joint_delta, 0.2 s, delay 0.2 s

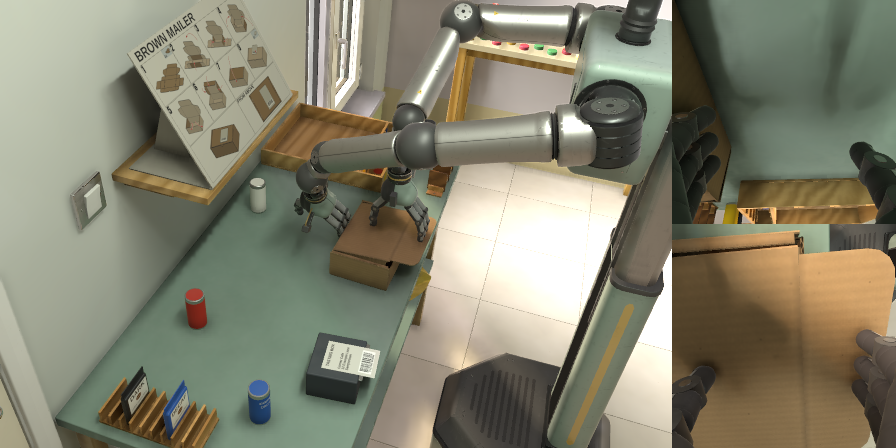R joints 93 -6 -127 81 -53 12 3, 469 55 906, -8 1 -100, -99 6 8, 116, tips 0 -67 145, 23 66 147, 0 66 147, -23 66 147. L joints 77 8 -124 40 -33 35 -44, 677 53 869, 2 -46 -89, 100 -8 6, 110, tips 0 65 145, 23 -63 147, 0 -62 147, -23 -62 147. Torso joints 867. Base. Camera 244 1423 2023, 21 -75 -63, -95 -31 4

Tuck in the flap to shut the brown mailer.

R484498502559492336549499t500500501i500499500m500499500r500499500 L501500500501500500500502t500500500i500501500m500498500r500500500 B500500500
